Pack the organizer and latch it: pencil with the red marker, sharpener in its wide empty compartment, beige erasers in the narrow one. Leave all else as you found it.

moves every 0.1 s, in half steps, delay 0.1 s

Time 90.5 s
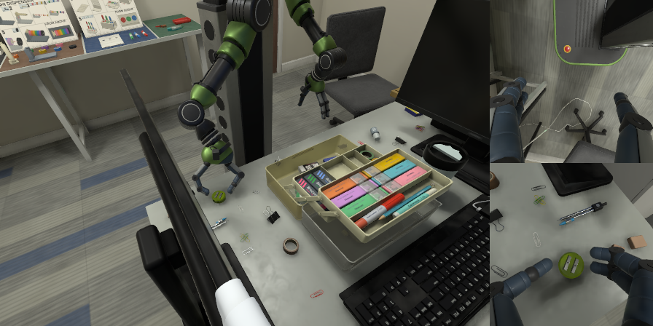C543 R473638369496576435402485488050t500466631i512533632m488533632e502542456 L567649494501600494442506582126t500575645i512426647m488426647e543536539

hold
hold
Rt500504499i500496499m500496499
R500502500t500508499i500493499m500493499
Rt500502499i500499499m500499499
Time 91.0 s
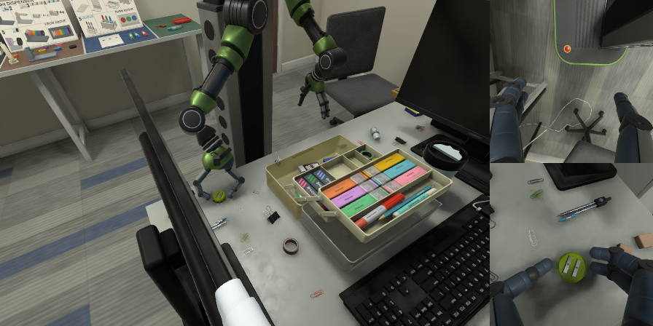C543 R473642368496576435402485488049t500467631i512532632m488532632e500543454 L567649494501600494442506582126t500575645i512426647m488426647e543536539

Rt500505498i500496498m500496498
Rt500504499i500496499m500496499
Rt500505500i500495500m500495500
Rt500501501i500496501m500499501
Rt500501500i500501500m500499500
Rt500503498i500500499m500497498
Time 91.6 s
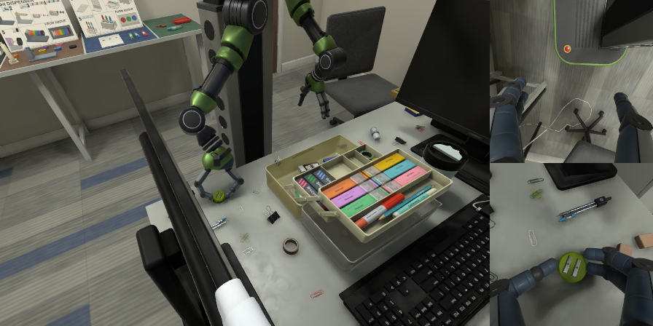C543 R473642368496576435402485488035t500474630i512524631m488527631e500543454 L567649494501600494442506582126t500575645i512426647m488426647e543536539

hold
Rt500504498i500498499m500496498
hold
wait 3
R501502498
hold
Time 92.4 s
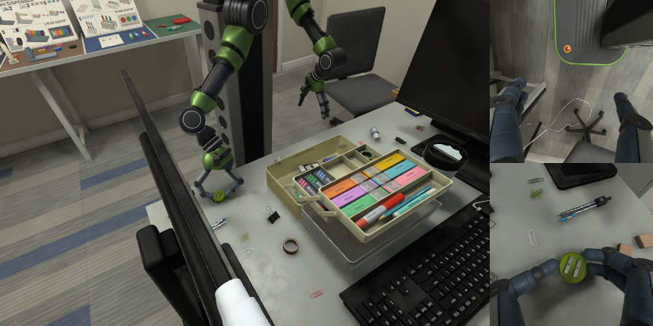C543 R473642368496576435402485488033t500475629i512523629m488527630e500543454 L567649494501600494442506582126t500575645i512426647m488426647e543536539

hold
R501500498
hold
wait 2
R503488499501500498500
R510474493504496495500
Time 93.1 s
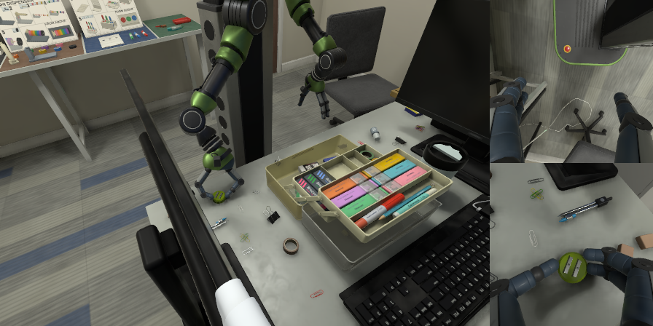C543 R473642367496576435402485488033t500475629i512523629m488527630e499543454 L567649494501600494442506582126t500575645i512426647m488426647e543536539

R530458478510488487500
R550446461519480478500
R574434443525476474500
R591424434527474475500
R604418431524476480500
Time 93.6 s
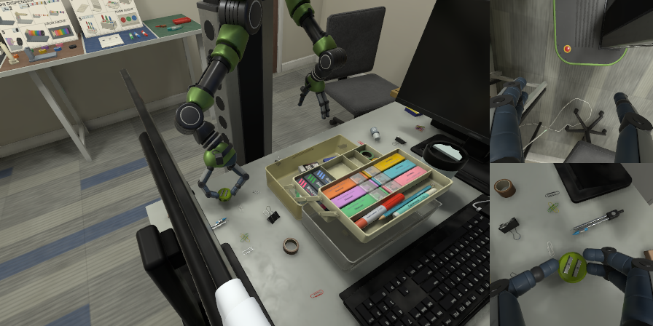C543 R480635363508581442402495480033t500475629i512523629m488527630e495544455 L567649494501600494442506582126t500575645i512426647m488426647e543536539

R611416434522480486500
R617414441517486492500
R622414448512490499500
R628414459505494502500
R632416470499496506500
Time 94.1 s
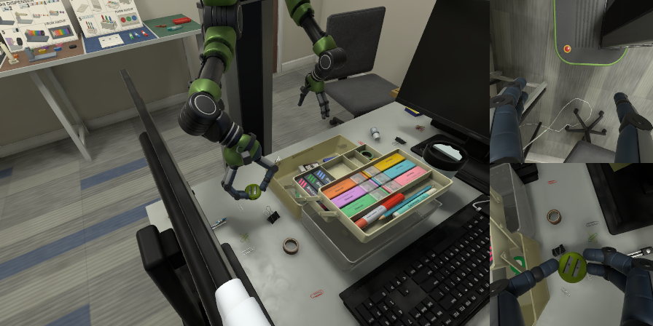C543 R502619351521587456405507468033t500475629i512523629m488527630e483546452 L567649494501600494442506582126t500575645i512426647m488426647e543536539

R636420487495500511500
R639426504490502513500
R641436524487504514500
R641450542483506514500
R637474562479506512500
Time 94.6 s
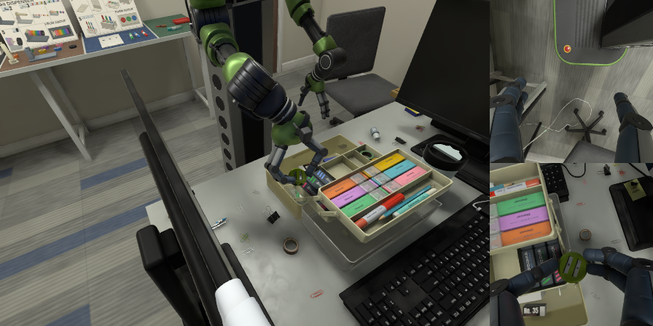C543 R528604349513588454405498468033t500475629i512523629m488527630e473546449 L567649494501600494442506582126t500575645i512426647m488426647e543536539

R632500573476506509500
R616532573473504505500
R599556562473502501500
R571564543478500499500
R545560522486500498500
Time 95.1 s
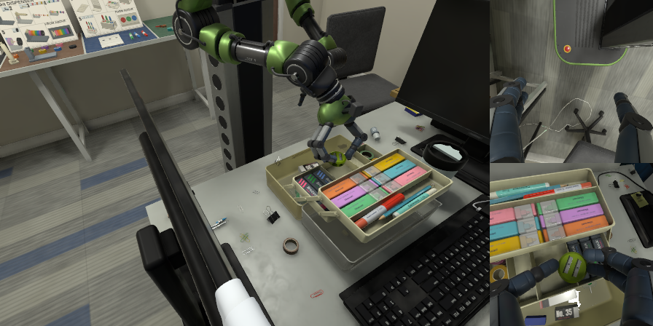C543 R550603360504582442405486473033t500475629i512523629m488527630e465547442 L567649494501600494442506582126t500575645i512426647m488426647e543536539

R523550508
R509542500496498498500
R503528499
hold
hold
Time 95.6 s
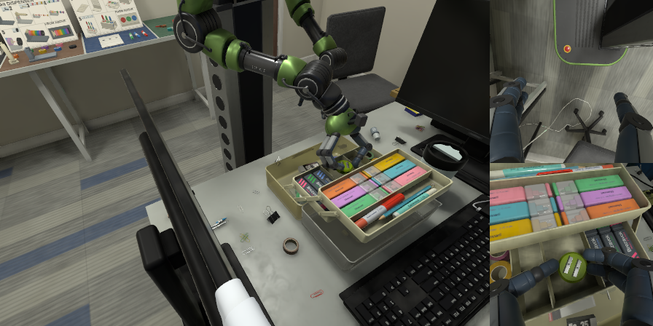C543 R558614363505576436405485474033t500475629i512523629m488527630e467547438 L567649494501600494442506582126t500575645i512426647m488426647e543536539

hold
hold
Rt500501500m500498500
Rt500501500m500499500
Rt500498500i500502500m500501500
Rt500497500i500503500m500503500
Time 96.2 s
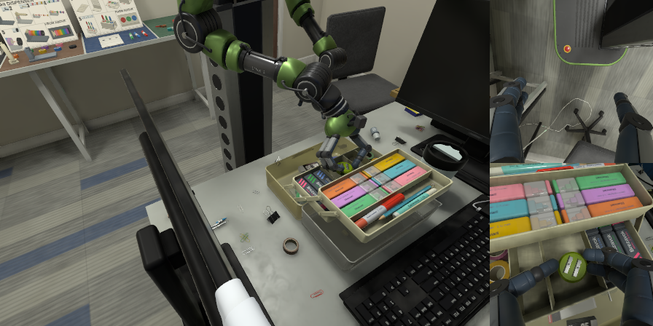C543 R558615363506576436405485474034t500475629i512523629m488527631e467547438 L567649494501600494442506582126t500575645i512426647m488426647e543536539

Rt500496500i500505500m500504500
hold
Rt500497500i500504500m500501499
Ri500503501m500499500
R493488497507498499500m500499500
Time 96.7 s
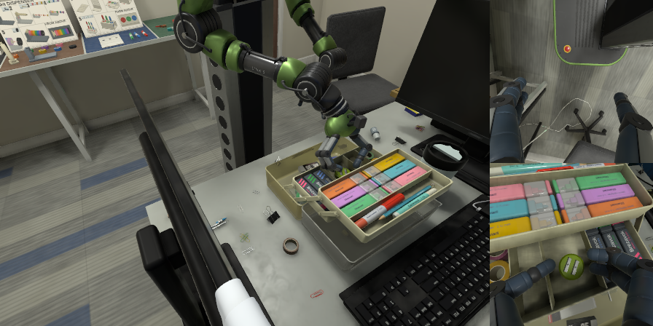C543 R558615363506576436405485474042t500470629i512528630m488531631e467547438 L567649494501600494442506582126t500575645i512426647m488426647e543536539

R483468494521494497500
R464452492533490495500
R447446491541486492500
R425458492544484489500t500504500i500495500m500495500
R406478495545484488500
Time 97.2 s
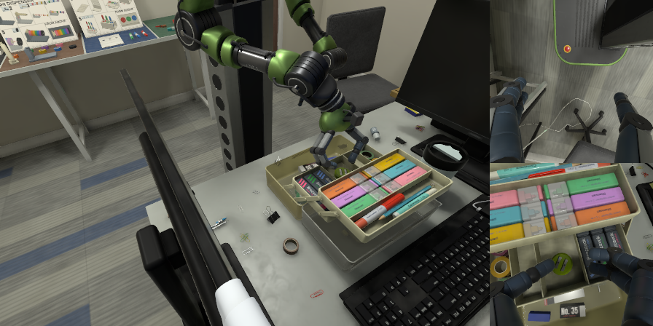C543 R553610362509584447406491469044t500469629i512530630m488530630e467547441 L567649494501600494442506582126t500575645i512426647m488426647e543536539

R389500498544486485500t500504500i500495500m500495500
R377518501542490486500t500500501i500499500m500499500
R369532509537494486500t500502500i500498500m500498500
R364542513531498485500t500502500
R363546517523502488500
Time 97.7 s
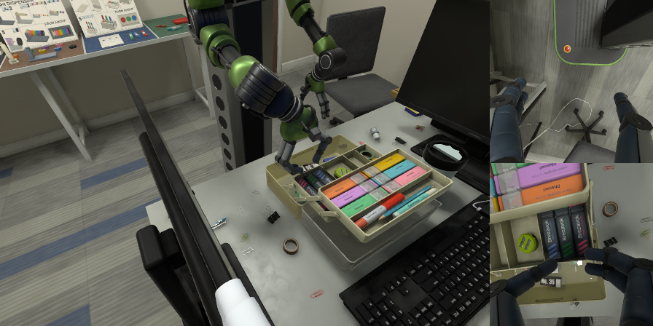C543 R530610362522595477409512460035t500473629i512525630m488525630e473546448 L567649494501600494442506582126t500575645i512426647m488426647e543536539

R363548521515508491500
R362548523507512494500t500502500i500499500m500499500
R363546526498518499500t500501500
R362544528489522504500
R362542528483526508500
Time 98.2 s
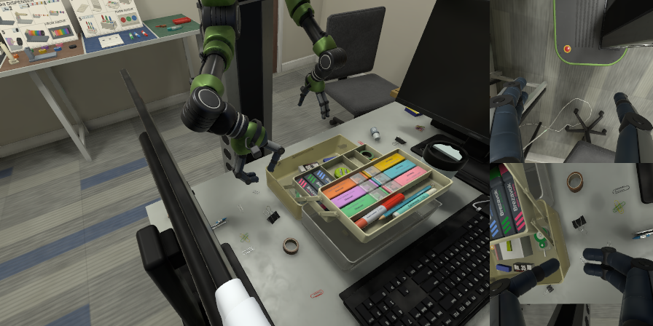C543 R503619366528594482408521467031t500476629i512523630m488523630e483546451 L567649494501600494442506582126t500575645i512426647m488426647e543536539

R367538527476528513500
R373534524472530518500
R383528521470530524500
R393524517469530525500
R402520513468530527500
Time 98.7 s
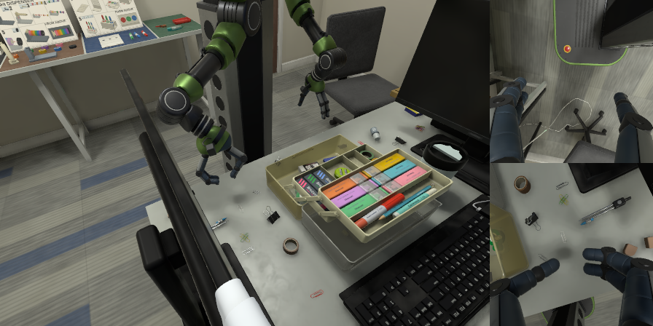C543 R478625369516591461402509482030t500476629i512523630m488523630e495544454 L567649494501600494442506582126t500575645i512426647m488426647e543536539

R412516506468528527500
R419514499469528530500
R426510493469526530500
R432508485468526532500
R440506477468524532500
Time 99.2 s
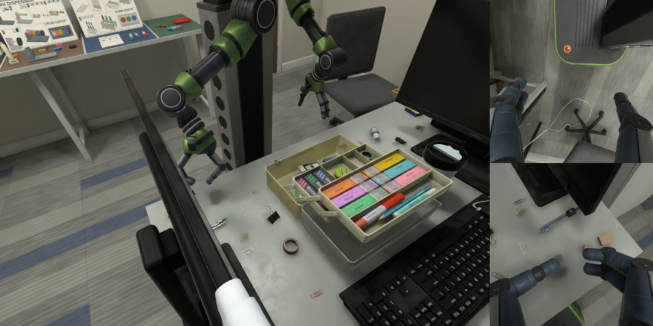C543 R461627368492580440401490501030t500476629i512523630m488523630e505542452 L567649494501600494442506582126t500575645i512426647m488426647e543536539

R453504479475520526500
R471502487484514517500
R485500493
hold
hold
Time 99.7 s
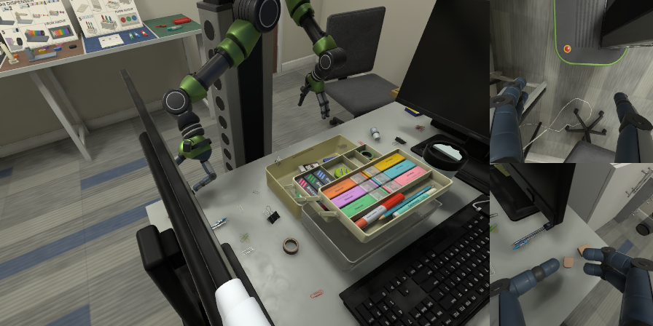C543 R453627365475568432403478513030t500476629i512523630m488523630e508542452 L567649494501600494442506582126t500575645i512426647m488426647e543536539

R500500500
R501504498
R498530490500496500500
R496556480500492500500
R494570475
R493568477500494500500
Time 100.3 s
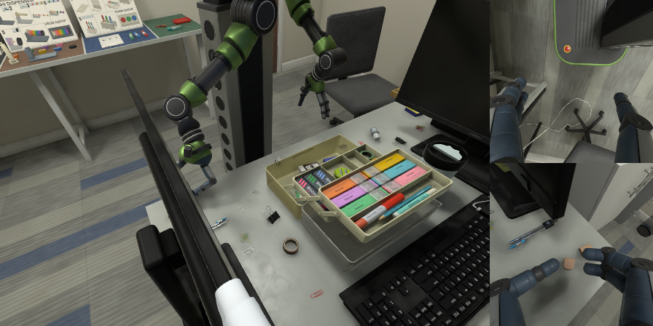C543 R453632363476568431403478512030t500476629i512523630m488523630e505543451 L567649494501600494442506582126t500575645i512426647m488426647e543536539

R495556482
R496542489
R498526495
hold
hold
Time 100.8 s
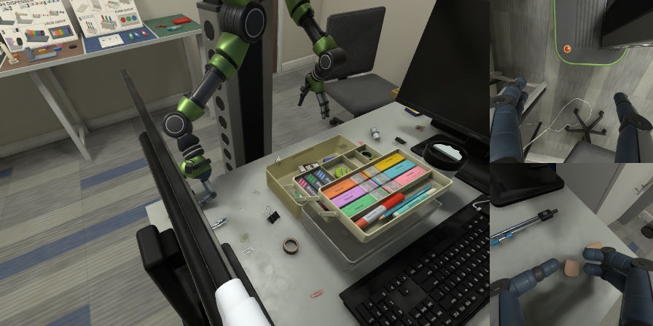C543 R452642360477568430403478510030t500476629i512523630m488523630e498546445 L567649494501600494442506582126t500575645i512426647m488426647e543536539

Rt500504500i500496500m500496500
Rt500511500i500489500m500489500
R500502500t500502500i500499500m500499500
Rt500503499i500497499m500497499
Rt500503499i500498499m500498499
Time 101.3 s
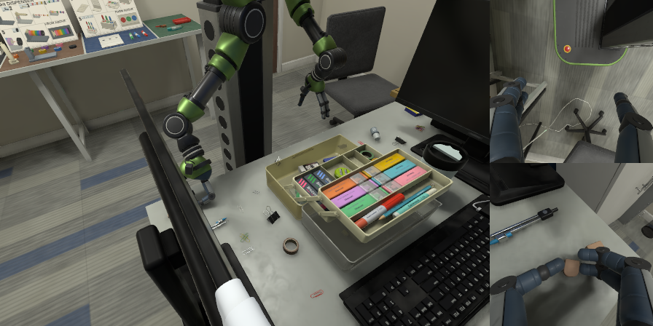C543 R452642360477568430403478510019t500481629i512518630m488518630e497546445 L567649494501600494442506582126t500575645i512426647m488426647e543536539

Rt500504499i500496499m500496499
hold
hold
Rm500497499
Rt500502499i500499500
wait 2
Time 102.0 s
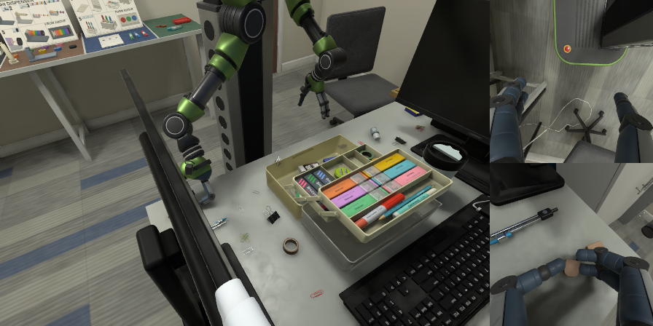C543 R452642360477568430403478510015t500484628i512515629m488517630e497546445 L567649494501600494442506582126t500575645i512426647m488426647e543536539

R505490502503498499500
R513482506506496496500
R536478512515488491500
R561478516524482485500
R582474513532474482500
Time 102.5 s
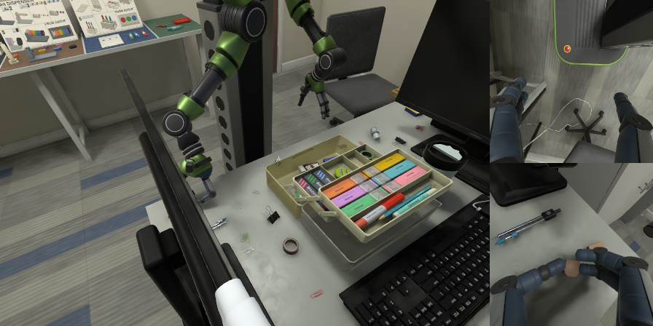C543 R454640361480571432402479507014t500484628i512514629m488516630e498545446 L567649494501600494442506582126t500575645i512426647m488426647e543536539

R596466506536472479500
R607456496538468480500
R615448488536468479500
R624440479534466478500
R628434475531468479500
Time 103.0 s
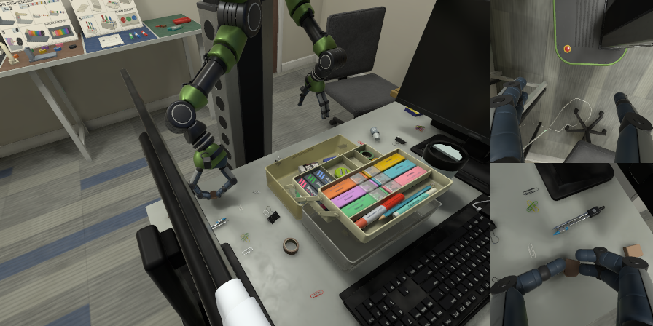C543 R473634362501586449401492485014t500484628i512514629m488516630e495544453 L567649494501600494442506582126t500575645i512426647m488426647e543536539

R631430472525468483500
R633426473520470485500
R635426473514472489500
R635424473509476489500
R638424477503478493500
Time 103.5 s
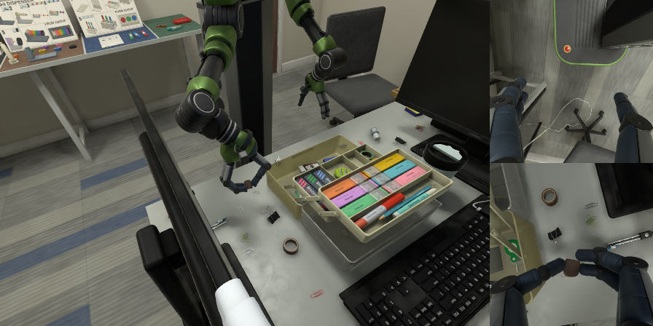C543 R499621358519593467406506465014t500484628i512514629m488516630e483546452 L567649494501600494442506582126t500575645i512426647m488426647e543536539

R639424480496482494500
R639426484491484496500
R640428491486488498500
R642432496480490500500
R645438504477494503500
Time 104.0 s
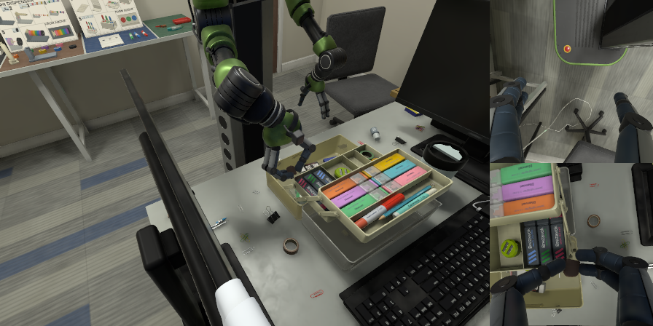C543 R523608355524592469411508455014t500484628i512514629m488516630e476547447 L567649494501600494442506582126t500575645i512426647m488426647e543536539

R648450517472496505500
R649466530467500505500
R644492546460502506500
R637520556457504507500
R618550560454506505500
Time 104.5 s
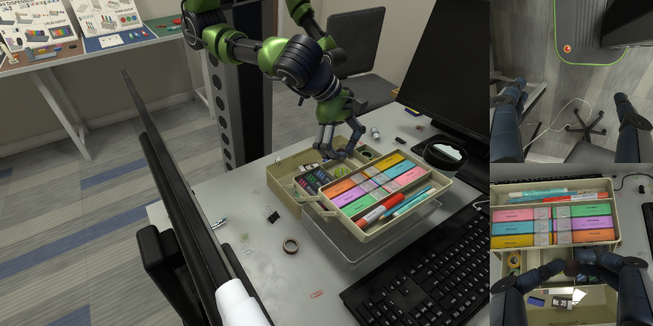C543 R551598357521587454412496452014t500484628i512514629m488516630e470547441 L567649494501600494442506582126t500575645i512426647m488426647e543536539

R597568557455508506500
R567570546463506503500
R544560529474502499500
R521550512
R509542500
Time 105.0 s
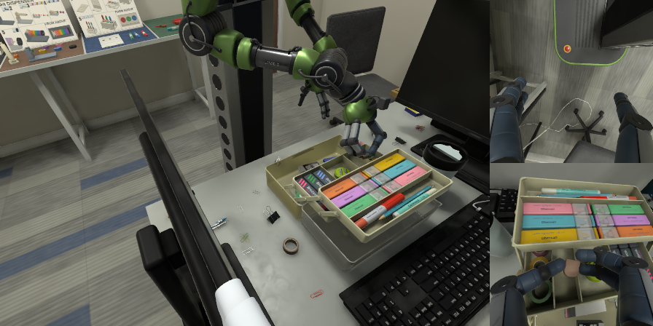C543 R571609368513570430411478461014t500484628i512514629m488516630e471548434 L567649494501600494442506582126t500575645i512426647m488426647e543536539

R502528496498500499500
hold
hold
hold
hold
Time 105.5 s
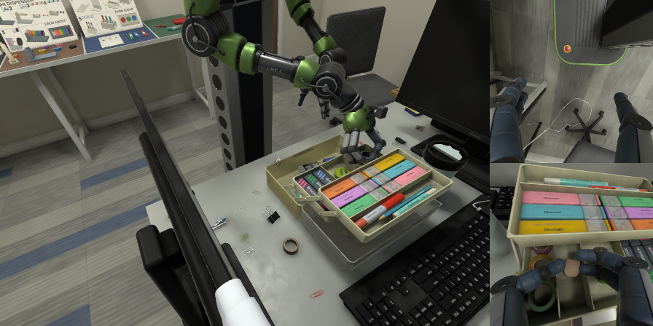C543 R573614367514568428411478461014t500484628i512514629m488516630e473548433 L567649494501600494442506582126t500575645i512426647m488426647e543536539

Rt500501500
Rm500499500
Rt500499500i500501500m500501500
Rt500498500i500502500m500502500
Rt500496500i500504500m500504500
Ri500504500
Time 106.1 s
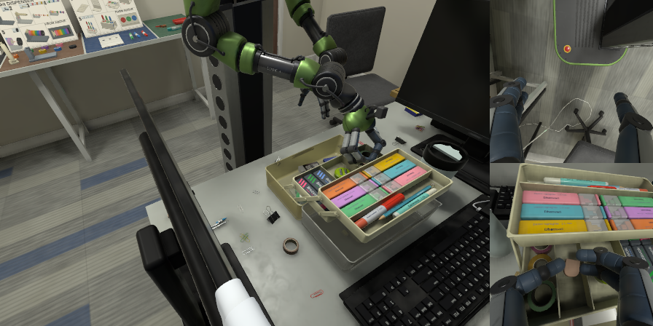C543 R573614368514568428411478461016t500483629i512514629m488518630e473548433 L567649494501600494442506582126t500575645i512426647m488426647e543536539

Ri500504500m500502500
Rt500498500i500503501
R497498501502498501500i500503501
R489482500513494499500t500499501
R477464498527486499500
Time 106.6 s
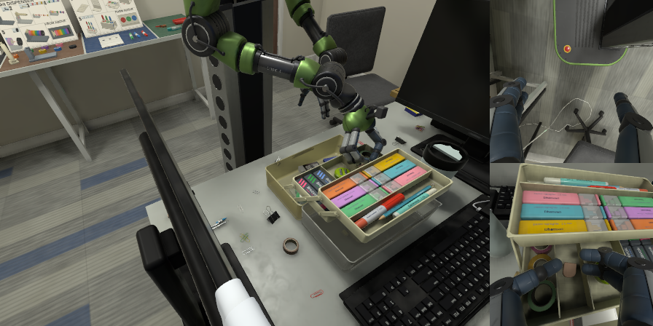C543 R573614368514568428411478461024t500479629i512519630m488520630e473548433 L567649494501600494442506582126t500575645i512426647m488426647e543536539

R462454501538482498500
R450454504546478496500t500495500i500505500m500505500
R435464508546478495500t500494500i500506500m500507500
R422476508546478495500t500494500m500506500
R407492511546478495500
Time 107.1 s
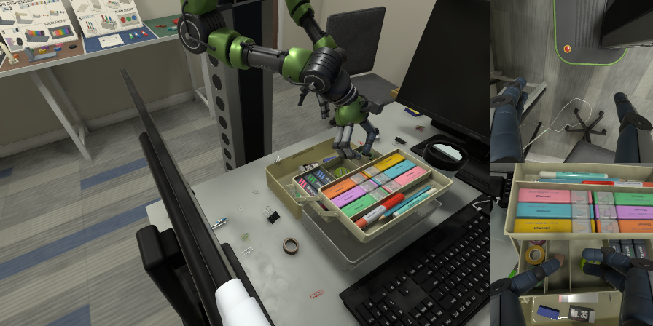C543 R565608368521583449416489448032t500475630i512524630m488524630e469547438 L567649494501600494442506582126t500575645i512426647m488426647e543536539

R394506511547480497500
R380516514546482496500
R368526515543486497500
R360534518538490499500
R358538519530494502500
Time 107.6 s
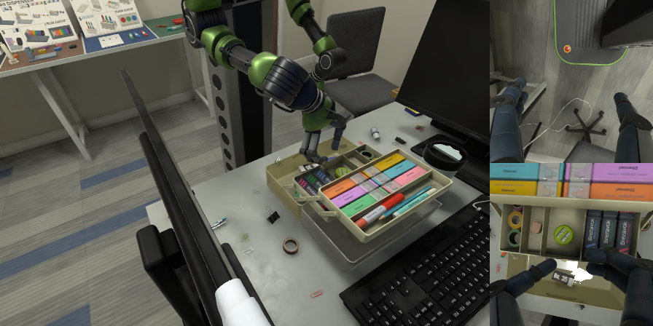C543 R545609371529593479424510436038t500472630i512526630m488527630e472547445 L567649494501600494442506582126t500575645i512426647m488426647e543536539

R355540520520498505500
R353540519513504506500
R352540516504508506500
R352538516498510505500
R353538515490512507500
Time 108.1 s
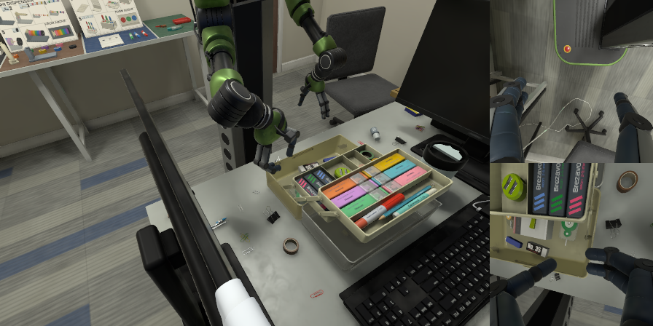C543 R516616374529595493425518437038t500472630i512526630m488527630e478546450 L567649494501600494442506582126t500575645i512426647m488426647e543536539

R352536512485514509500
R353534510480516511500
R351532509475518511500
R351530505471518511500
R349528499467518509500
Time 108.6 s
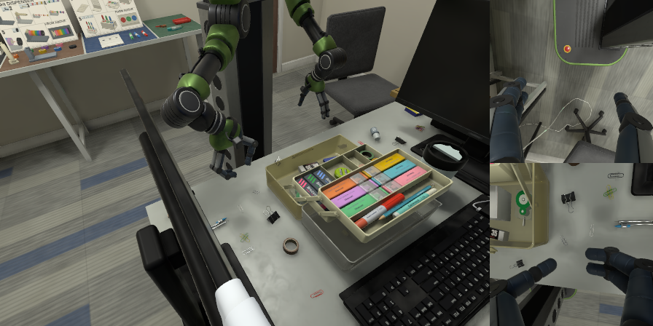C543 R488622375526594479419510443038t500472630i512526630m488527630e489545452 L567649494501600494442506582126t500575645i512426647m488426647e543536539

R348524491465516508500
R349522484463514509500
R352518473463512509500
R358516460461510509500
R375512441464506508500
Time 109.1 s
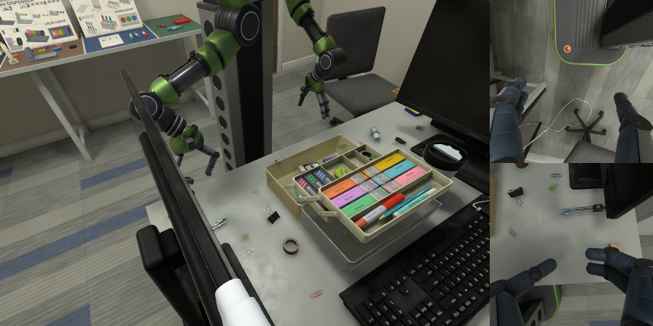C543 R459626372520586454413494451038t500472630i512526630m488527630e493547441 L567649494501600494442506582126t500575645i512426647m488426647e543536539

R400510430466502507500
R435506444478500505500
hold
R488500488
hold
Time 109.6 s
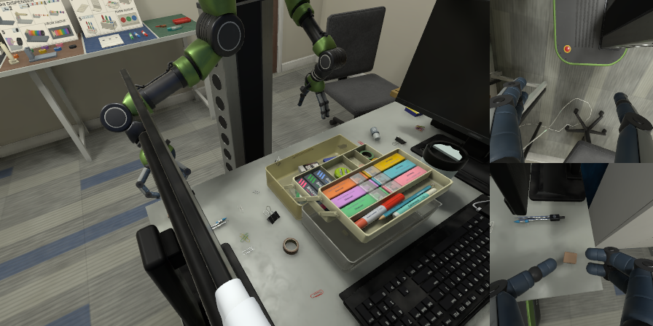C543 R440628360517576437412482455038t500472630i512526630m488527630e482548431 L567649494501600494442506582126t500575645i512426647m488426647e543536539

hold
hold
R505528489500502500500
R512556479500504500500
R514572474
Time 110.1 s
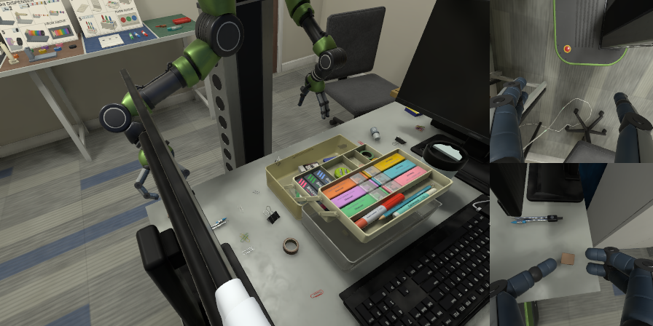C543 R440628360516576437412481455038t500472630i512526630m488527630e481548431 L567649494501600494442506582126t500575645i512426647m488426647e543536539

R511568476
R507556484
R504542491
R503526497
hold
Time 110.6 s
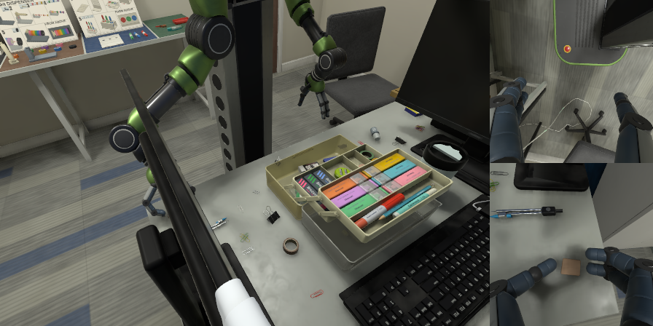C543 R442641355515576436412482457038t500472630i512526630m488527630e476548427 L567649494501600494442506582126t500575645i512426647m488426647e543536539

hold
Rt500504500i500496500m500496500
Rt500511500i500490500m500489500
R500504500t500502500i500499500m500498500
Rt500503499i500497499m500497499
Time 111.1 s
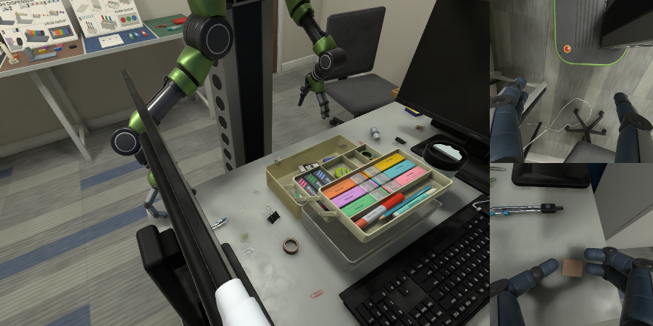C543 R442642355515576437412482457030t500476629i512523630m488524631e475548426 L567649494501600494442506582126t500575645i512426647m488426647e543536539

Rt500502499i500498499m500498499
Rt500503499
Ri500497500
Rt500501500i500499500
hold
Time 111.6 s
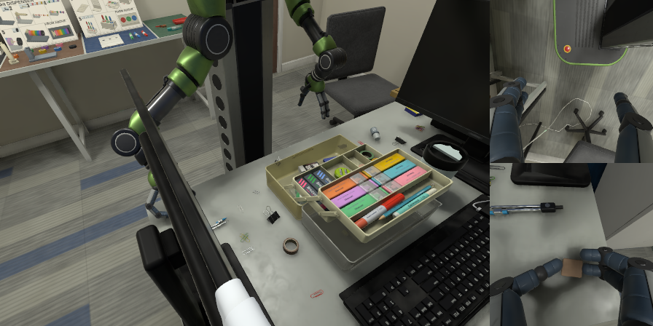C543 R442643355515576437412482457023t500480628i512519630m488521630e475548426 L567649494501600494442506582126t500575645i512426647m488426647e543536539

hold
R501486503
R506474511501500498500
R524460535504502495500
R548452559509502491500
R578448570516498490500
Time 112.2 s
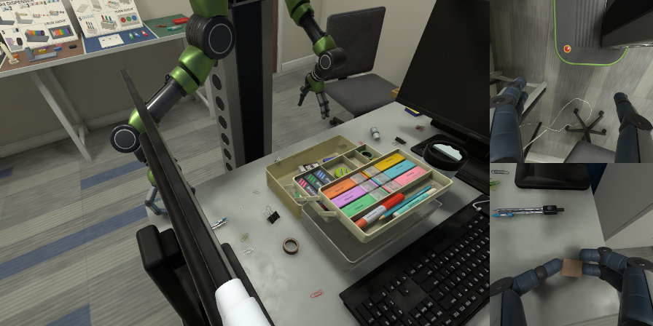C543 R443640357515576437411483457023t500480628i512519630m488521630e477548428 L567649494501600494442506582126t500575645i512426647m488426647e543536539

R604448571523494488500
R622452560529490489500
R634454548533486491500
R639456537535482492500t500502499i500499500
R643458529536478492500m500497499
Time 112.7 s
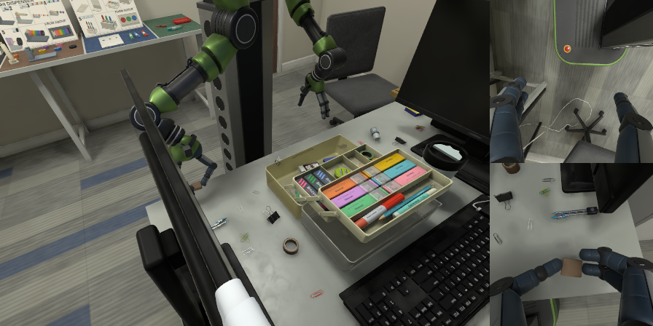C543 R462630370523584450412495452023t500480628i512519630m488521630e493547441 L567649494501600494442506582126t500575645i512426647m488426647e543536539

R643460523538476493500
R647460516538474493500
R646460511536474494500t500502500
R647460505531474494500
R647460501526476496500
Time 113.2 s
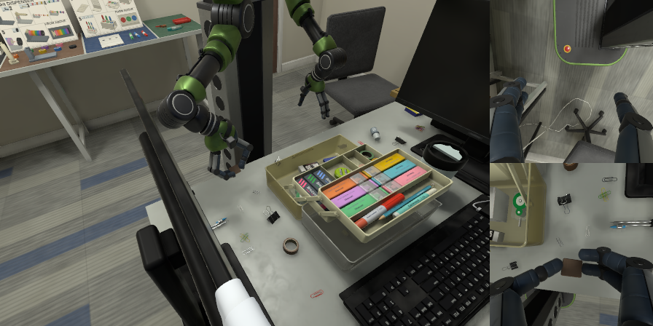C543 R491622375531592477421512440022t500480628i512518630m488520630e489545453 L567649494501600494442506582126t500575645i512426647m488426647e543536539

R648458497521478497500i500499500
R649458495514482498500t500503499
R649456495510486498500m500497499
R650456493498492499500
R650458493489498500500
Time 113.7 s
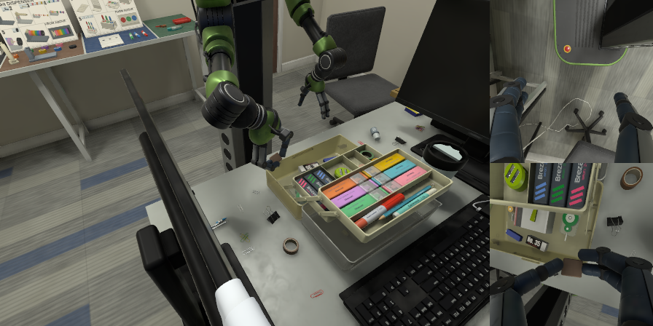C543 R520614375532595495429520432021t500481629i512517629m488520630e478546450 L567649494501600494442506582126t500575645i512426647m488426647e543536539

R649460491478504501500
R645464491466510502500
R632472494460516502500
R620478497455520502500
R604488499453522501500
